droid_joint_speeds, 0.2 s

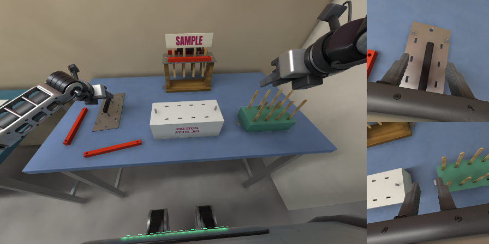R joints 74 76 -52 136 -108 88 56, 413 -278 248, 62 1 -79, 1 -100 0, 29. L joints 47 52 -47 94 -141 64 42, 597 338 83, 67 8 -74, 12 -99 0, 65. Torso joints 376. Base. Head -4 50. Camera 117 -5 445, 64 -4 -76, -7 -100 0

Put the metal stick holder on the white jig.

[0.00, 0.00, 0.00, 0.00, 0.00, 0.00, 0.00, 0.74, -0.08, -0.11, -0.05, -0.20, -0.11, -0.18, -0.01, 0.41, 0.000, 0.000, 0.000, 0.00, 0.00, 0.00]
